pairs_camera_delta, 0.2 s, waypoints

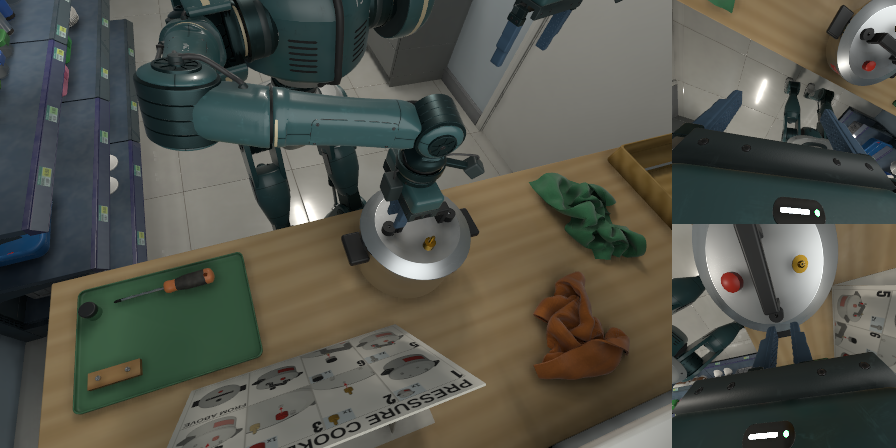R 109 -15 607, -8 51 85, 28 83 -48, 19. L 338 -317 620, -7 51 86, -86 40 -32, 110. Base. Camera 1552, 7 -51 -86

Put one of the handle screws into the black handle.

R: position x=-51 y=+26 z=-3 rotation rx=+0.2 ry=-0.2 rz=+0.1 | L: position x=+0 y=+0 z=+0 | base forward=+0 left=+0 turn_left=+0.0
